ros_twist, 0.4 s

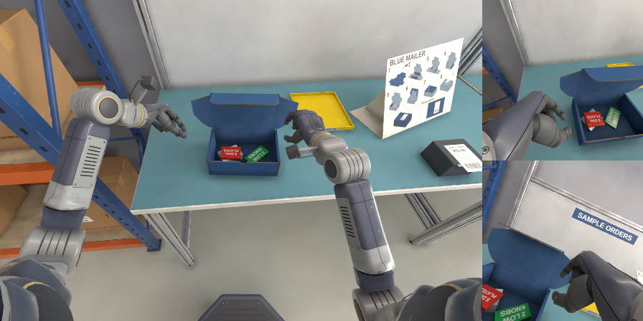R 576 -136 1090, 54 31 -78, 82 -1 57, 17, tips 15 24 125, 15 70 125, 7 43 74, -10 40 66, -21 40 59. L 567 176 1092, -1 -58 -82, -98 -17 14, 6, tips 15 -32 125, 16 -61 126, 6 -44 74, -10 -41 66, -21 -39 60. Base. Head 0 52. Camera 109 1 1535, 62 0 -79, 0 -100 0

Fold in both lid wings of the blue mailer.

right_twist: {linear: {x: 0.000, y: -0.001, z: 0.000}, angular: {x: 0.00, y: 0.00, z: 0.00}}
right_gripper: {position: 0.017}
right_thumb: {thumb_x: 0.000, thumb_y: 0.000, thumb_z: 0.000}
right_index: {index_x: 0.000, index_y: 0.000, index_z: 0.000}
right_middle: {middle_x: 0.000, middle_y: 0.000, middle_z: 0.000}
right_ring: {ring_x: 0.000, ring_y: 0.000, ring_z: 0.000}
right_little: {little_x: 0.000, little_y: 0.000, little_z: 0.000}
left_twist: {linear: {x: 0.005, y: 0.019, z: 0.020}, angular: {x: 0.00, y: 0.00, z: 0.00}}
left_gripper: {position: 0.006}
left_thumb: {thumb_x: 0.000, thumb_y: 0.000, thumb_z: 0.000}
left_index: {index_x: 0.000, index_y: 0.002, index_z: -0.002}
left_middle: {middle_x: 0.000, middle_y: 0.000, middle_z: 0.000}
left_ring: {ring_x: 0.000, ring_y: 0.000, ring_z: 0.000}
left_little: {little_x: 0.000, little_y: 0.000, little_z: 0.000}
cmd_vel: {linear: {x: 0.000, y: 0.000}, angular: {z: 0.000}}
head: {pan: 0.00, tilt: 0.00}
